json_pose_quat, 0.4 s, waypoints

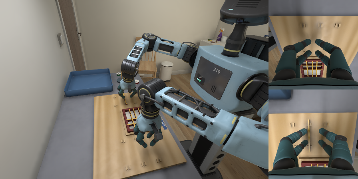R 489 -184 57, 1 -34 -94, -100 -1 0, 30, tips 19 -23 131, 19 23 131, -19 23 132, -19 -23 132. L 474 168 80, 1 3 -100, 100 0 1, 9, tips 19 13 131, 19 -13 131, -19 -13 131, -19 13 131. Base. Camera 601 464 518, -20 -81 -55, -97 23 2
{"right": {"position": [0.489, -0.184, 0.057], "rotation": [0.120, 0.699, -0.694, 0.124], "gripper": 0.030, "thumb": [0.019, -0.023, 0.131], "index": [0.019, 0.023, 0.131], "middle": [-0.019, 0.023, 0.132], "ring": [-0.019, -0.023, 0.132]}, "left": {"position": [0.474, 0.168, 0.080], "rotation": [0.007, -0.706, -0.708, -0.015], "gripper": 0.009, "thumb": [0.019, 0.013, 0.131], "index": [0.019, -0.013, 0.131], "middle": [-0.019, -0.013, 0.131], "ring": [-0.019, 0.013, 0.131]}, "base": [0.000, 0.000, 0.000]}

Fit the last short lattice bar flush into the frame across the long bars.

{"right": {"position": [0.490, -0.184, 0.056], "rotation": [0.124, 0.700, -0.693, 0.124], "thumb": [0.019, -0.023, 0.132], "ring": [-0.019, -0.023, 0.131]}, "left": {"position": [0.470, 0.194, 0.082], "rotation": [-0.006, -0.706, -0.708, 0.005], "thumb": [0.019, 0.012, 0.131], "middle": [-0.019, -0.012, 0.130]}}
